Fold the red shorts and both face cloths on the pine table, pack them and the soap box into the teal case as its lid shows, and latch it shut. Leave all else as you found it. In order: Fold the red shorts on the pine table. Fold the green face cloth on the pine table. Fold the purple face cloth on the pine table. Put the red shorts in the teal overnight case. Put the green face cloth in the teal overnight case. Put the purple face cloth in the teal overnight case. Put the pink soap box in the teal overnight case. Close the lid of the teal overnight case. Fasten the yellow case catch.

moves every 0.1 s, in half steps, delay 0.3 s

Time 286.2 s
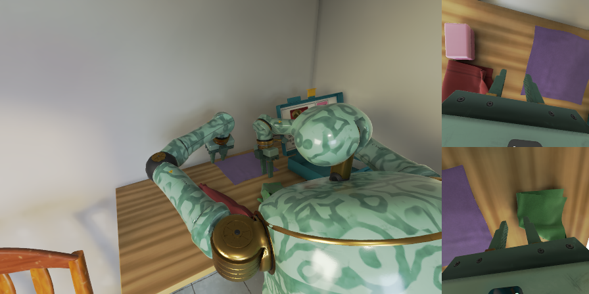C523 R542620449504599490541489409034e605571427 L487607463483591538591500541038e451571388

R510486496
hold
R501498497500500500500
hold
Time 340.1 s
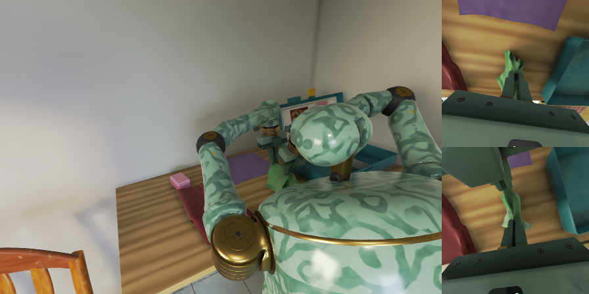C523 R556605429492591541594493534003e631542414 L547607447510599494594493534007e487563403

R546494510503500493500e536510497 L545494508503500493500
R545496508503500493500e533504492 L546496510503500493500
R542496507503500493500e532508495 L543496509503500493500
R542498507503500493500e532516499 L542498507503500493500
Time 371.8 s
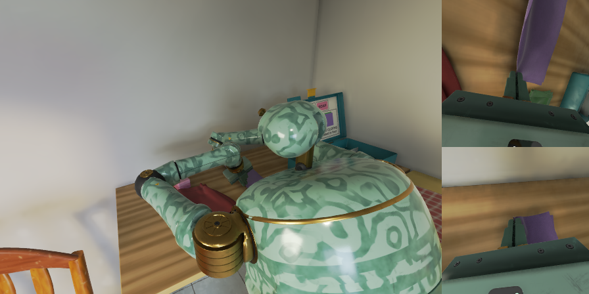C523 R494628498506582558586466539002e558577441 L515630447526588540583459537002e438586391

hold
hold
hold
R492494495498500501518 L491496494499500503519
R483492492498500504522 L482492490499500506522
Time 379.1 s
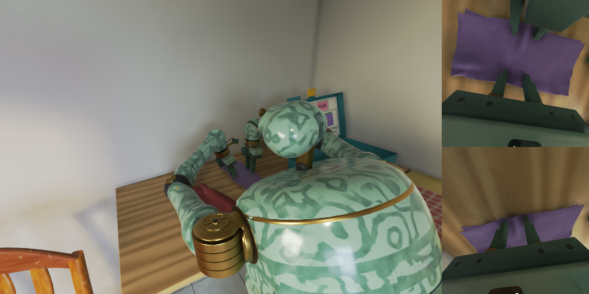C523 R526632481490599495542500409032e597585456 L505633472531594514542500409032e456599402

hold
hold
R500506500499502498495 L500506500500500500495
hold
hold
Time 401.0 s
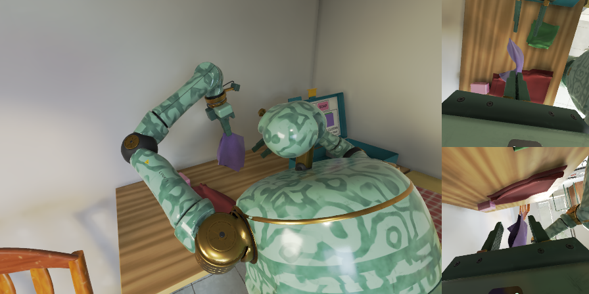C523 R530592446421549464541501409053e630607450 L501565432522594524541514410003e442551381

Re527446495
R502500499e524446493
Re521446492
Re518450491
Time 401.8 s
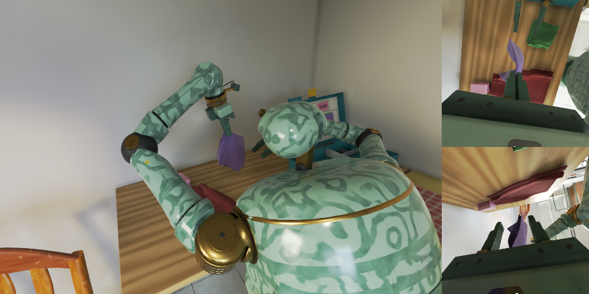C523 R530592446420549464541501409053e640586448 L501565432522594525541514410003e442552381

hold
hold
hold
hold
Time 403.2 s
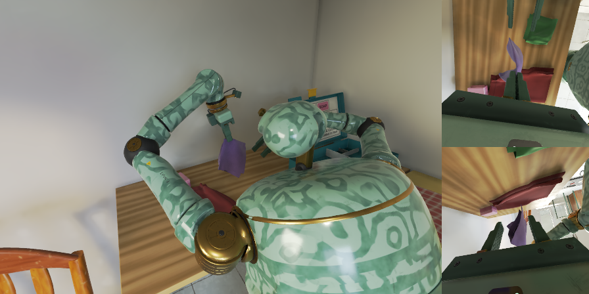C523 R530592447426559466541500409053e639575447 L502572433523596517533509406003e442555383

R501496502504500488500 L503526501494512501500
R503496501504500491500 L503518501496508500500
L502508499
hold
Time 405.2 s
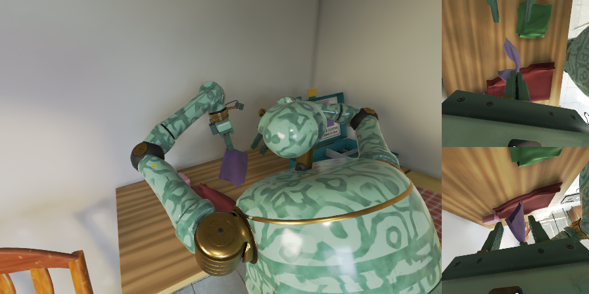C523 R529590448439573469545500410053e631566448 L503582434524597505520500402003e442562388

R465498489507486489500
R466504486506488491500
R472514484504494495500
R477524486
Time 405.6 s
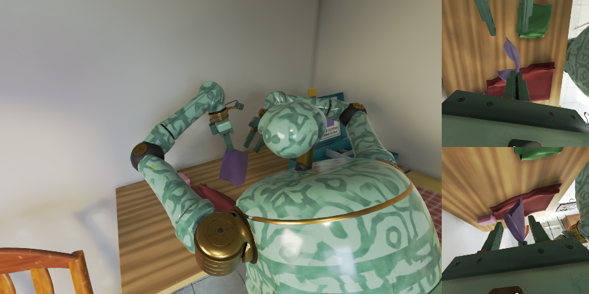C523 R523587447446578468551500414053e619560450 L503582434524597505520500402003e442562388

R484530486
R488530488500500500500
R491528489
R494524490
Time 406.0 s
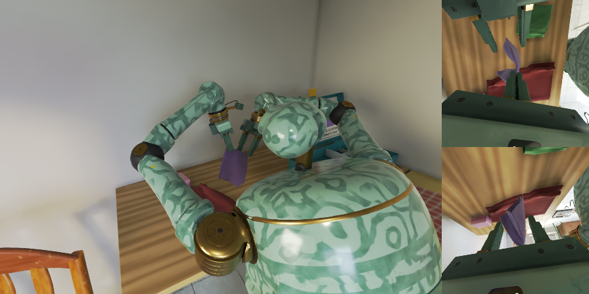C523 R515590443453582467557500418053e611559450 L503582434524597505520500402003e442562388

R499514494
R501502497
hold
hold
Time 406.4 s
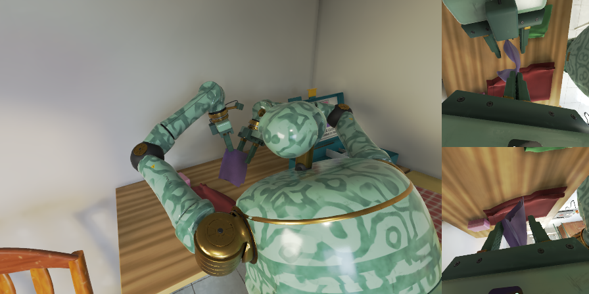C523 R513597441453582467557500418053e610562452 L503582434524597505520500402003e442562388

R501498497500500500477
hold
hold
hold
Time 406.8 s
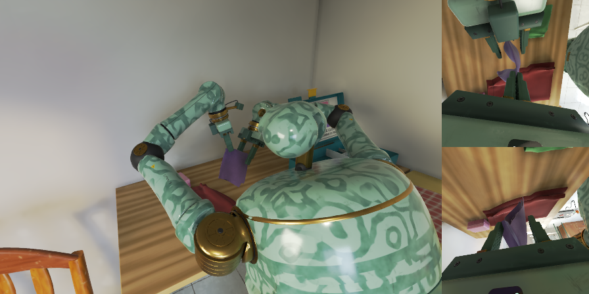C523 R513597441453582467557500418053e610562452 L503582434524597505520500402003e442562388

hold
hold
hold
hold
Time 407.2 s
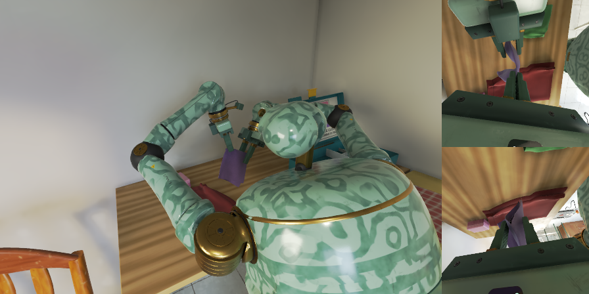C523 R513597441453582467557500418030e610562452 L503582434524597505520500402003e442562388

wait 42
R500500500500500500490
R500500500500500500490
R501498497500500500490
R501498497500500500490
hold
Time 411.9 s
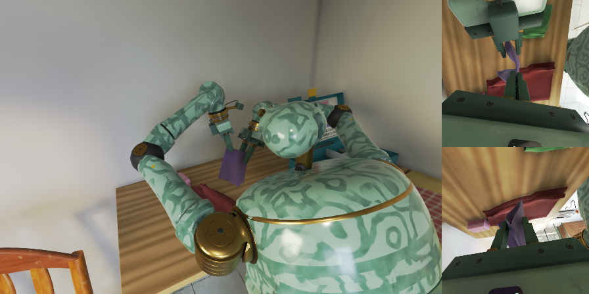C523 R513597441453582467557499418020e610562452 L503582434524597505520500402003e442562388

R500498500500500500503
R500498500500500500495
R501498497500500500493
hold
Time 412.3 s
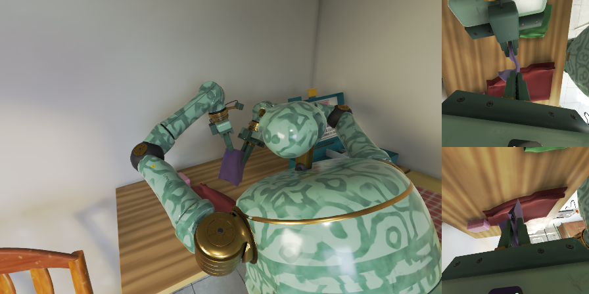C523 R513597441453582467557499418011e610562452 L503582434524597505520500402003e442562388

hold
hold
hold
hold
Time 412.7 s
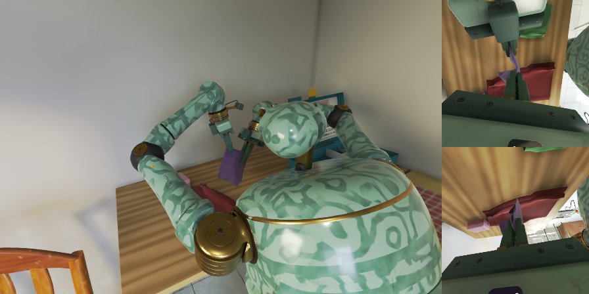C523 R513597441453582467557499418005e610562452 L503582434524597505520500402003e442562388

hold
hold
hold
hold
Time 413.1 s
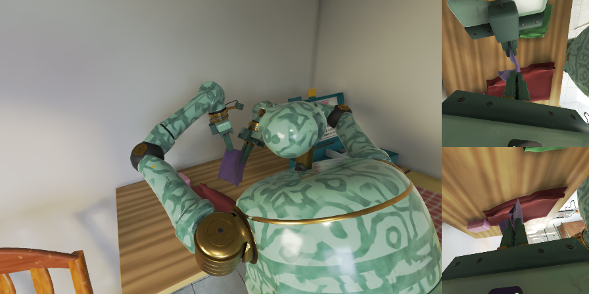C523 R513597441453582467557499418005e610562452 L503582434524597505520500402003e442562388

hold
hold
hold
hold
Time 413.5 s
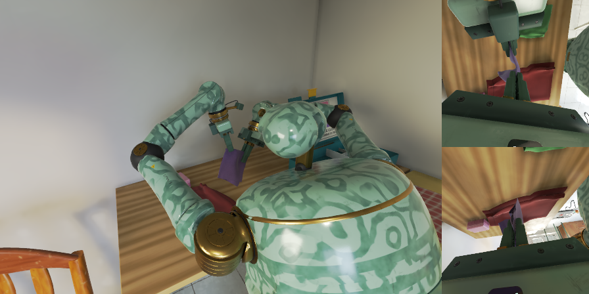C523 R513597441453582467557499418005e610562452 L503582434524597505520500402003e442562388

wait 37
R504498507505502497500 L500500504500498500500
R508498514507504493500 L501502509502496499500
R509496515509504492500e495474491 L501502513504496500500
R509496518510506489500 L502502515506494499500
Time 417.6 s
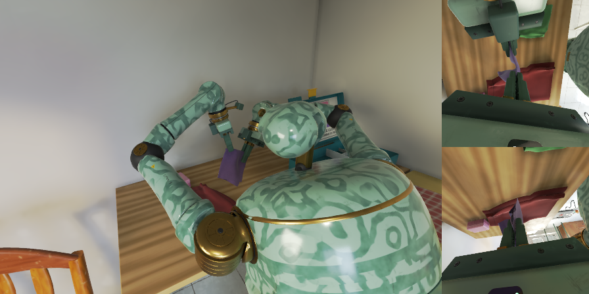C523 R513597441454582467557499418005e610562452 L503582434524597505520500402003e442562388

R511494522512506488500 L502504515506494499500
R514496522513506487500 L502506518506494499500
R514496522513506487500 L503506520505492497500
R512494523513506487500 L503504520505492497500
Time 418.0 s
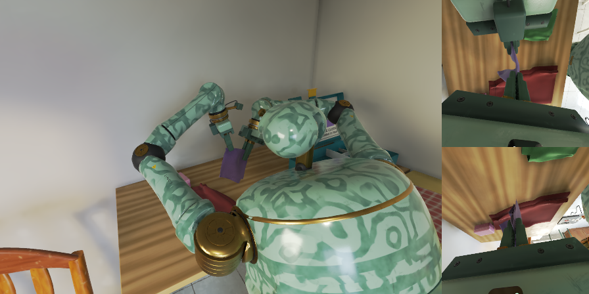C523 R515597445458587474554501416005e609558450 L503583437524597508524503403003e443563389

R512492523513508487500 L503504520506492499500
R512494523515508486500 L504506521506492499500
R512494523515506486500 L504506521506492499500
R511492522513506487500 L503506520506492499500
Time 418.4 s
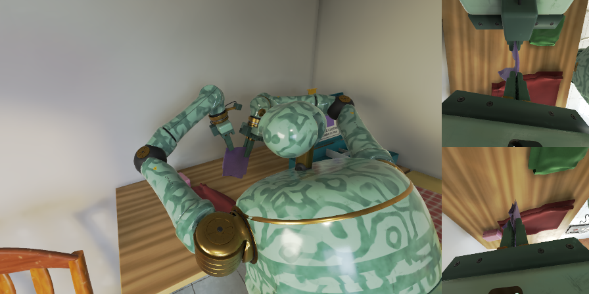C523 R518596451466593485550505413005e608553448 L503585442525596514530506405003e443565390

R513492520512508485500 L504506518506494499500
R511492522513508487500 L504506518506494499500
R509494518512506488500 L506506517506494499500
R508494516512504488500 L505506516504494500500
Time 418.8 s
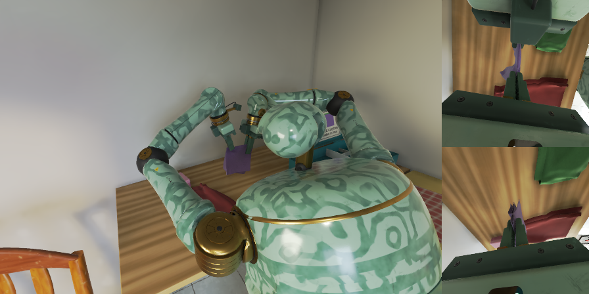C523 R520595456475597496546509412005e605548445 L504586447525595520536510407003e444567392

R507494515511504487500 L504508514504494502500
R506496513512504488500 L504508514
R500500519512504493500 L502508518502498508500e516506514
R496504524511500495500 L499510524506498510500
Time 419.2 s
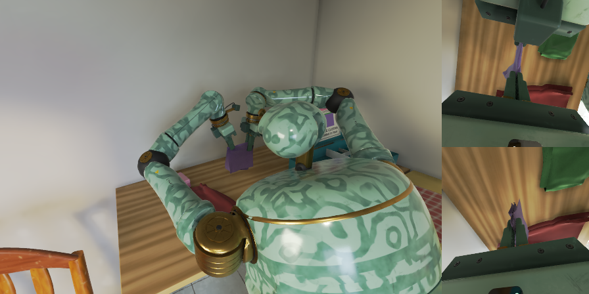C523 R522594460481598504543512410005e603545443 L504587451527593525540513409003e444570392

R491508531512500497500 L495514531507500512500
R489510535513500499500 L495512534507500512500
R490510537515500498500 L494512536510500513500
R489510540516500500500 L494514539510500513500
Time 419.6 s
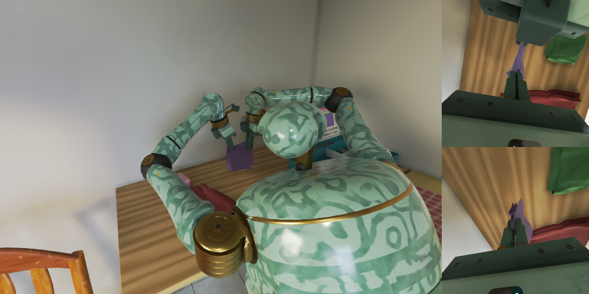C523 R522594466482598511541517410005e602544443 L504589456526591531542518411003e445574394

R487512541516500500500 L493514542510500513500
R487512543516500500500 L492514545511500514500
R486512542517500501500 L491514543513498513500
R487512543519500500500 L493514542513498513500
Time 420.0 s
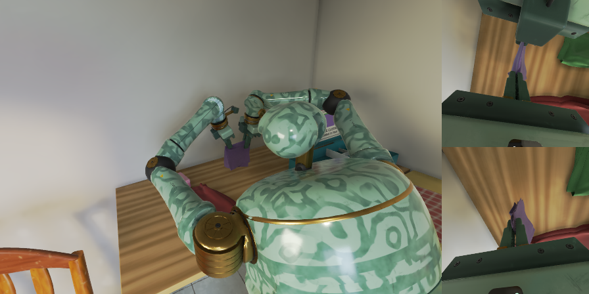C523 R520596475478596519540527412005e601546444 L502592465523589539541527413003e447577396

R488510542519500500500 L493512542512498512500
R487510541516500500500 L495512541512498512500
R488510538516500500500 L494510539510498513500
R488510533516502500500 L494510536509500511500
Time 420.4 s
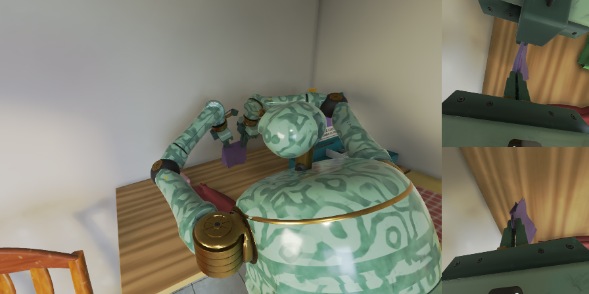C523 R517599485474592529538537416005e600549446 L500595474518586548540538416003e449581399

R488508531513502499500 L497508533509498511500
R490508525513500499500 L496508528506498510500
R492504514 L500506516
hold
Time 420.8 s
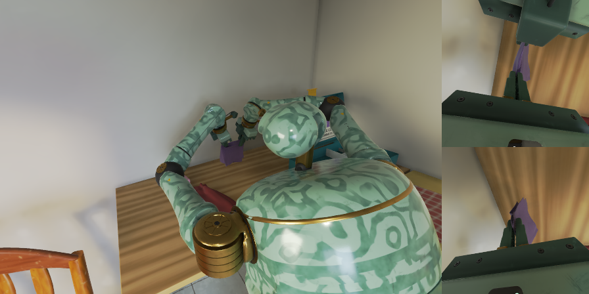C523 R515601494471588537536546419005e599553448 L497597483515582555538547420003e452585401

R498498497 L503498498499498506500
hold
R498500497
hold
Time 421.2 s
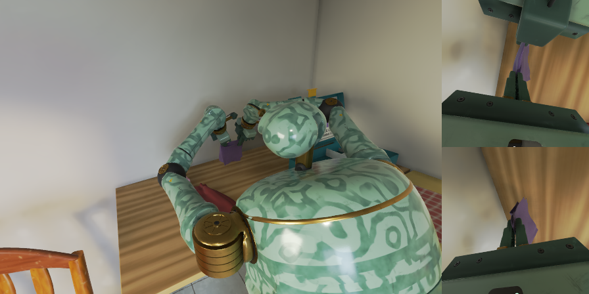C523 R514602497469587539536549421005e599554448 L497598486514581558537550422003e453587401

hold
hold
hold
hold
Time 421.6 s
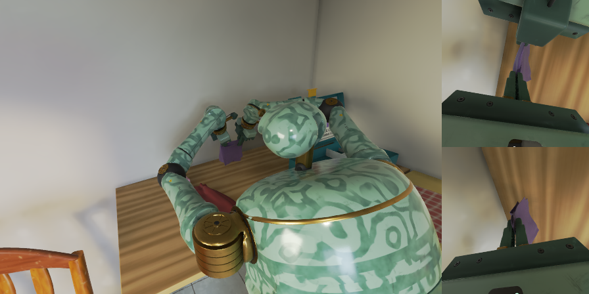C523 R515602497469586540536549421005e599554448 L497598486513580558537550422003e453587401

hold
hold
hold
hold
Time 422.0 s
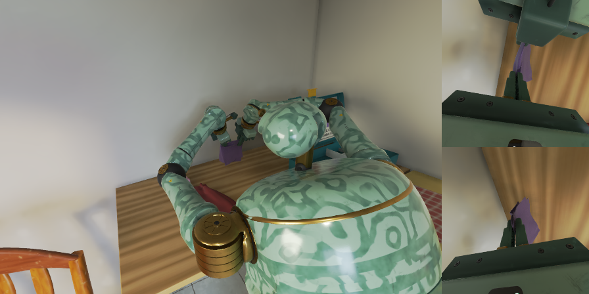C523 R515602497469586540536549421005e599554448 L497598486513580558537550422003e453587401

hold
R497504499503500498500 L501506502500500504500
R497508502503496505500 L500514504504502502500
R498510504502494508500 L501520506507502500500
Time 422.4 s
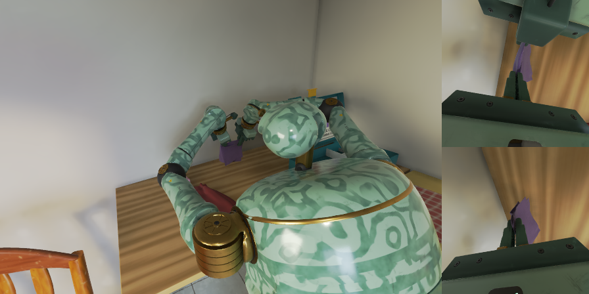C523 R514602497469586540536549421005e599554448 L497598486513580558537550422003e453587401

R499512503501494509500 L499520503510504496500
R498514501500492512500 L501520497510504496500
R499518498501492513500 L503522493507502500500
R503522493503496512500 L504522488507500503500
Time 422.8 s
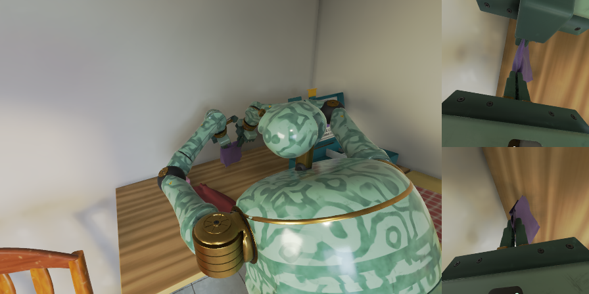C523 R514604498463584539536552423005e601557450 L497601487514578561535553423003e452590401

R506524487504498507500 L507518484
R509522480507500503500e519502500 L508516479504500502500
R511518477504500502500e524498497 L510514475
R512514474e520498497 L512510474
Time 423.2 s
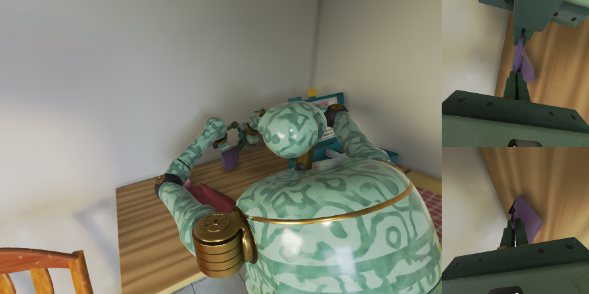C523 R514609497455580539535556425005e606561452 L498606485515575565535557426003e449595399

R514512473 L512508474500500500500
R513508471 L510506475
R513504471 L510504475
R514502473 L510502475
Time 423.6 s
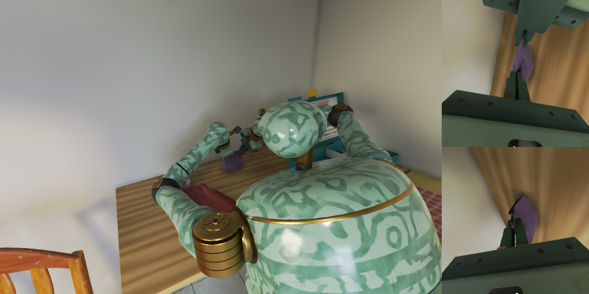C523 R516613493454579541534558426005e610561451 L500609480514574566534559427003e447598397

R512500474 L511500477
R509500476 L511500479
R509500480 L507500481
R506500487 L504500488
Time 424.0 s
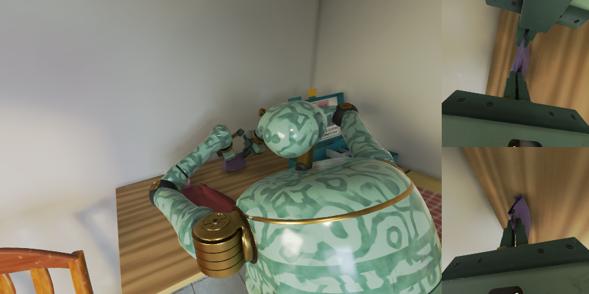C523 R519614487454579541534558426005e614561451 L502610475514574566534559427003e445599395

hold
hold
R500498500
R502498499501500502500
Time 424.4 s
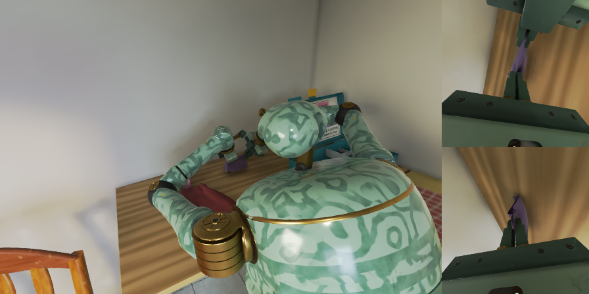C523 R520614484454579541534558426005e616560450 L504611472514574566534559427003e444599395

hold
hold
R503502493 L503502493
R506508487 L506508487
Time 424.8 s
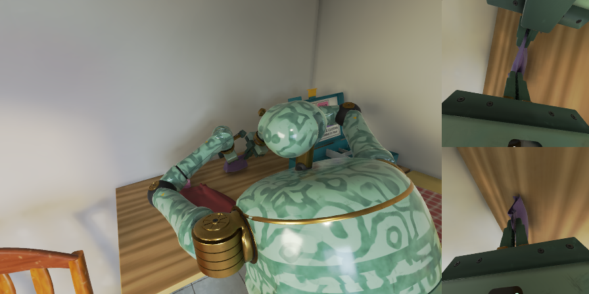C523 R520614484453578541534558426005e617560450 L504611472514574566534559427003e444599395

R507514484 L507514484
R507516481497500499500 L506516482
R509516480 L507516481499500498500
R511514479 L509514480e498514497
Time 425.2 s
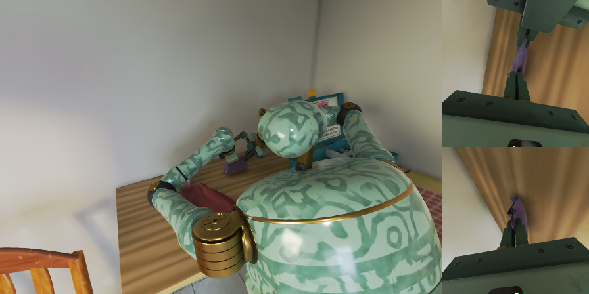C523 R521616482453578541534559426005e617561450 L504612471514574566534559427003e444599394

R510516478 L511516479497500499500e501514497
R510516478499500498500 L510518478
R510516478497500499500 L510518478
R511518477496498498500 L510518478497500499500
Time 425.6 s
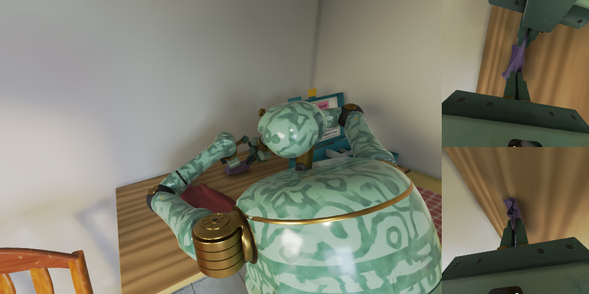C523 R523620478453579540534558426005e619562450 L506616467515574565534558426003e443602393

R511518477496500498500 L510518478494500499500
R510516478496500498500 L510516478
R510514478e506498499 L510514478497500499500
R511514479497500499500e503498498 L509512480496500498500
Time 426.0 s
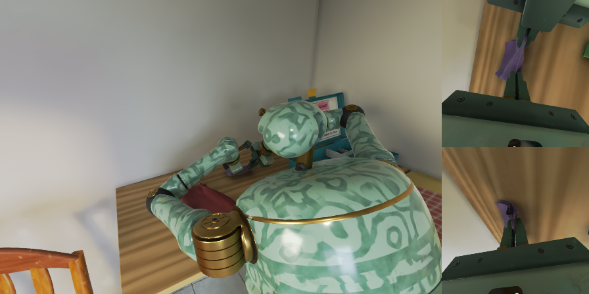C523 R525623474454580538535556425005e620563450 L508619463515575564535557425003e443604392

R507512481497500499500 L508512483
R507510484497500499500 L507510484497500499500
R505506490 L504506491
hold
